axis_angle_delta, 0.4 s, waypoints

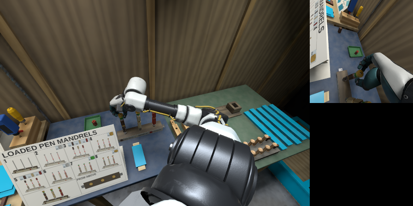R 429 -371 1006, 0 0 -100, 99 16 0, 27, tips 15 25 124, 24 67 125, 7 67 125, -10 42 57, -22 41 52. Base. Head -58 45. Camera 34 -75 1552, 38 -60 -71, -85 -53 0

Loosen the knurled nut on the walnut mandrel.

position: 0.1 -0.1 0.1; rotation: 0.00 0.00 -1.00 45.1; gripper: 2.8; thumb: 0.0 0.0 0.0; index: 0.0 0.0 0.0; middle: 0.0 0.1 0.0; ring: 0.0 -0.2 0.7; little: 0.0 -0.1 0.5
base: 0.0 0.0 0.0
